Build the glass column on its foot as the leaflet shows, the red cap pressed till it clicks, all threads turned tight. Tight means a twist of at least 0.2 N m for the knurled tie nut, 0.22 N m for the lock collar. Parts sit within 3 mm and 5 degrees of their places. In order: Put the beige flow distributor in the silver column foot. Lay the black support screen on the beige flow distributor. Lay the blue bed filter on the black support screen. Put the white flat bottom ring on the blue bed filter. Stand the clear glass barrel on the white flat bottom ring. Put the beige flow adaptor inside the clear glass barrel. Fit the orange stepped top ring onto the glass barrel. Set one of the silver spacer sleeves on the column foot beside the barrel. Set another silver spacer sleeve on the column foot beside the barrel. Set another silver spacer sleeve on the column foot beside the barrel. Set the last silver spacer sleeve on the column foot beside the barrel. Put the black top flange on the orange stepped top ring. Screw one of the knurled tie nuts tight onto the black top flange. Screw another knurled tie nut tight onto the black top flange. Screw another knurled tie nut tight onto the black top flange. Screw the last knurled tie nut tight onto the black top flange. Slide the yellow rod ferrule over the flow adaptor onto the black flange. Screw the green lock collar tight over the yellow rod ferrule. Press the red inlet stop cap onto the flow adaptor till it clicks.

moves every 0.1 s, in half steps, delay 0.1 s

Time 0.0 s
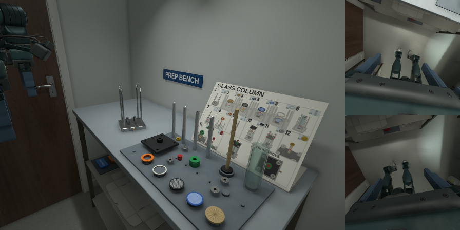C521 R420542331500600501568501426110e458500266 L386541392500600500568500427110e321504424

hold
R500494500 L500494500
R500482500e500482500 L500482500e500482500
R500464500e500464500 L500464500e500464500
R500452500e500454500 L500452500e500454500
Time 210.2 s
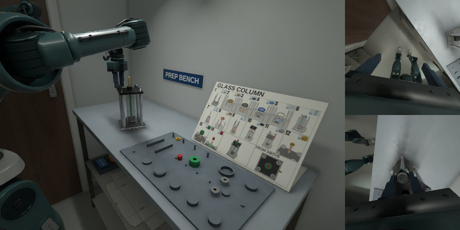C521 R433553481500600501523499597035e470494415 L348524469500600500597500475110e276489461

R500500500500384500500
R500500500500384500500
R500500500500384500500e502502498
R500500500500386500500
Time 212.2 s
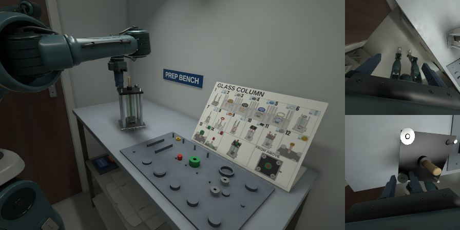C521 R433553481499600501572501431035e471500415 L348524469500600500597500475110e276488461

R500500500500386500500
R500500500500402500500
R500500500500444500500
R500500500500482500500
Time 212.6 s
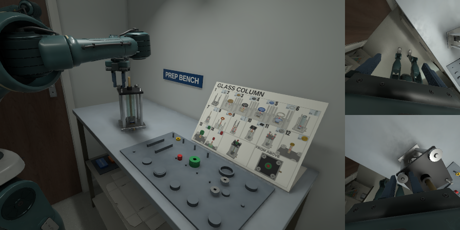C521 R433553481499600501600501498035e471502415 L348524469500600500597500475110e276488461

hold
R500500500500500500465
hold
hold
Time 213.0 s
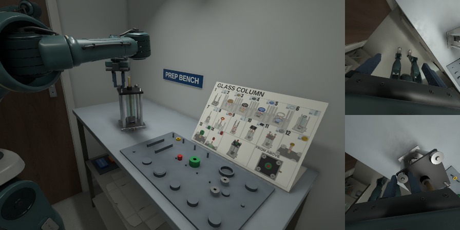C521 R433553481499600501600501501026e471502415 L348524469500600500597500475110e276488461

hold
R500500500500518500500
R500500500500556500500
R500500500500590500500e500488498
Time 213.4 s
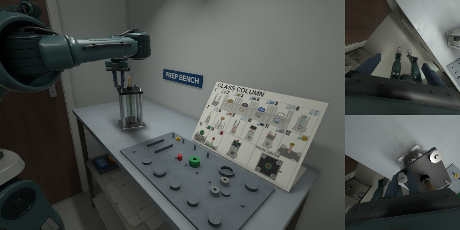C521 R433553481499600501600501491024e472502415 L348524469500600500597500475110e276488461

R500500500500606500500
R498500500500608500500
R498500500500606500500
R498500500500606500500
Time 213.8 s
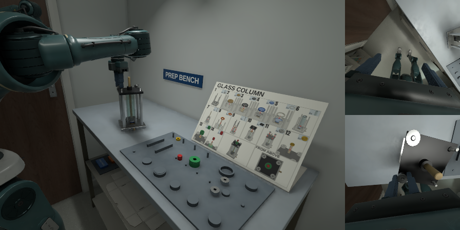C521 R433553481499600501567501425024e472500415 L348524469500600500597500475110e276488461

R498500500500606500500
R498500502500608500500
R498500502500608500500
R498500502500608500500e498490500
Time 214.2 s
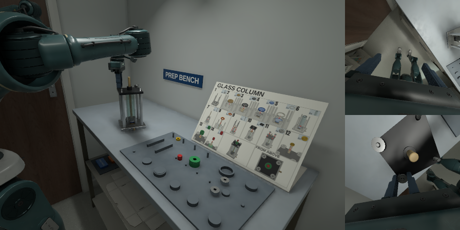C521 R433553481499600501495501400024e472500415 L348524469500600500597500475110e276488461

R498500502500606500500
R498500502500606500500
R498500502500606500500
R498500504500608500500
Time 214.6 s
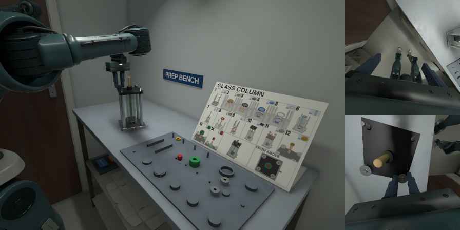C521 R433553481499600501427500432024e472499415 L348524469500600500597500475110e276488461

R498500504500608500500
R498500504500606500500e496490502
R498500504500606500500
R498500504500606500500
